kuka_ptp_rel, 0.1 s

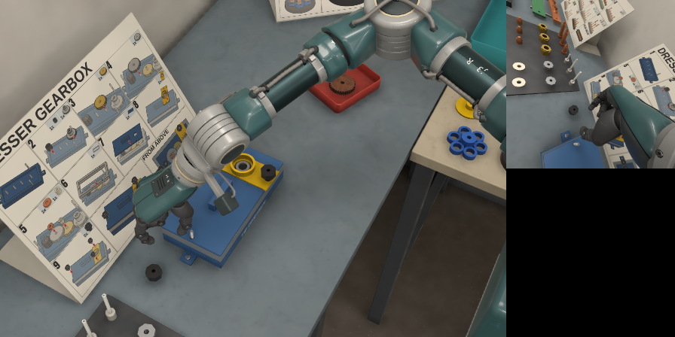R joints 94 27 -108 92 78 -40 25, 586 50 103, 0 -1 -100, 67 74 -1, 23, tips 15 20 124, 15 73 125, 7 43 74, -10 40 66, -22 39 59. Torso joints 718. Base. Camera 171 486 1043, 30 -53 -79, -87 -50 0

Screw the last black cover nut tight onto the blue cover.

PTP_REL {A1 -2.75, A2 -2.16, A3 2.56, A4 -4.79, A5 6.58, A6 -1.37, A7 -13.06}
